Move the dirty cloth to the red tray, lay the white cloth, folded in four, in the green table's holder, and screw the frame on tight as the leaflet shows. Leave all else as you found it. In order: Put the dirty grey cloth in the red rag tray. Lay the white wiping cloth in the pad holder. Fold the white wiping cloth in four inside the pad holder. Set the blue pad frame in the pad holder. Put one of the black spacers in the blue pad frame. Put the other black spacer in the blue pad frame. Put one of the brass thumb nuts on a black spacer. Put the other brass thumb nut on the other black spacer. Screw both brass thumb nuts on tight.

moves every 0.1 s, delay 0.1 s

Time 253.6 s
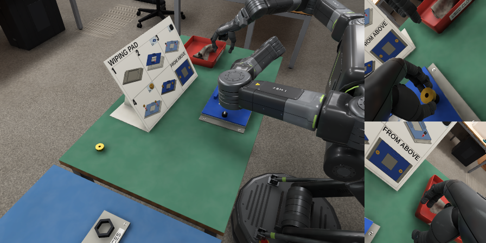C545 R545647513500600500408500539050t515514624i524579625m507579625r490541566l478539559e640602535 L562668482500600500583500444023t515474624i524437625m506436625r490458556l478459551e538618402

R501498499500491500500 L500496498t500502500i500498500m500498500
R501498499500490500500 L496489495t500502500i500498500m500498500
R500499499500488500500 L489483489t500503500i500498500m500498500
R500499498500485501500 L479486474500499500500t500508500i500489500m500490500r500500503l500501501
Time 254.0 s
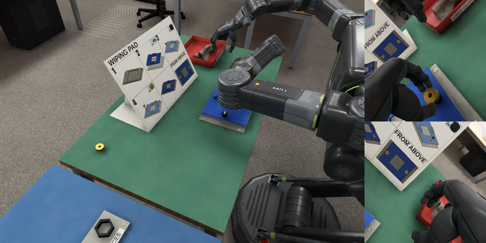C545 R546647513500600500403500526050t515514624i524579625m507579625r490541566l478539559e642603535 L561666481500600500583500444028t515477624i524435625m506434625r490458556l478459551e538617401

R500499498500483501500 L470494459t500513500i500484500m500485500r500501504l501502505
R500498499500483500500 L465498451500499500500t500513500i500484500m500485500r501503505l500501504e473497450
R500498499500484500500 L463499448500498500500t500507500r500501505e476495446
R501498499500484500500 L463499448r500500504l500500502e480495442
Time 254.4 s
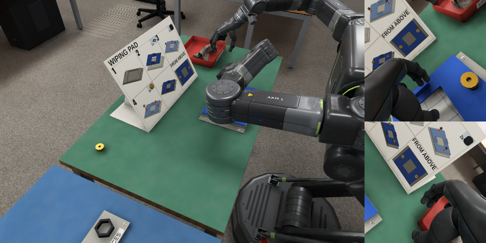C545 R545647513500600500400500502050t515514624i524579625m507579625r490541566l478539559e645603535 L548663464500600501583501445057t515490624i524418625m506418626r490460561l478460555e528616385

R501499499500483500500 L463499448499498500500m500498500r500499503
R501499499500483500500 L463499448r500500502
R501499499500483500500 L462499447500498500500r500500502l501500502
R500499498500483500500 L463499448e501494436
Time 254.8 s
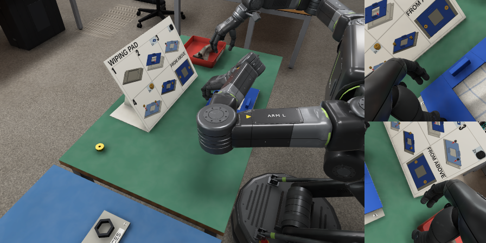C545 R546647513500600500403500477050t515514624i524579625m507579625r490541566l478539559e645604535 L531663441500600500585500447060t515491624i524416625m506416626r490460565l478460557e521614359

R500498498500483500500 L463499448500498500500e506491437
R501498499500483500500 L463499448l500500501e511492439
R501499500500483500500 L463499448499499500500e515494442
R501500499500483500500 L463499448499498500500l500501501e519494446
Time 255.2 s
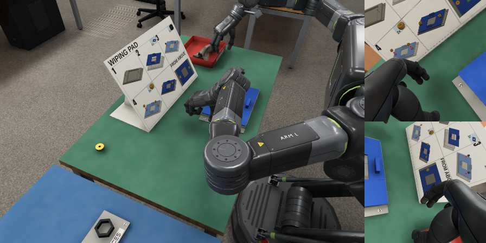C545 R546647513500600500412500453050t515514624i524579625m507579625r490541566l478539559e643605535 L515663419500600500586500449060t515491624i524416625m506415626r490460566l479460559e523612331

R500499499500484500500 L462499448500498500500e523494449
R501499500501484500500 L463499448500498500500e524493455
R501499499501483500500 L463499447e525493460
R501499500500483500500 L462499447500498500500e524494466
